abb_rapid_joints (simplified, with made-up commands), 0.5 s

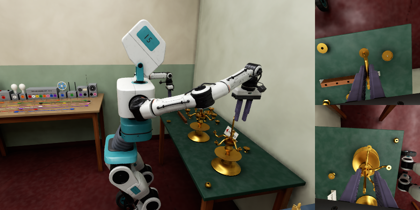R joints 114 34 -95 52 105 -108 -64, 568 -310 356, -1 7 -100, -99 11 1, 32. L joints 101 80 -102 72 93 -85 -9, 442 601 162, 9 0 -100, 2 100 0, 9. Torso joints 305. Base. Camera -46 -1077 741, 20 92 -34, 98 -20 2
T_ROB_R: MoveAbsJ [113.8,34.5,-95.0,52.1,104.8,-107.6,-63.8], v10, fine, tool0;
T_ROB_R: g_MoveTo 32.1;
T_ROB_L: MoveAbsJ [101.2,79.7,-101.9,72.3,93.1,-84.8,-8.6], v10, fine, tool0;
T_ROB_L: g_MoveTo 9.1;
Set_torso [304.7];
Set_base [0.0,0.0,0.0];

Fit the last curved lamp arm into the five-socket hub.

T_ROB_R: MoveAbsJ [113.9,35.1,-94.9,52.8,104.8,-107.6,-63.6], v20, fine, tool0;
T_ROB_L: MoveAbsJ [101.4,79.9,-101.8,72.8,92.9,-85.1,-8.4], v20, fine, tool0;
T_ROB_L: g_MoveTo 0.1;
Set_base [-11.1,0.2,-2.1];
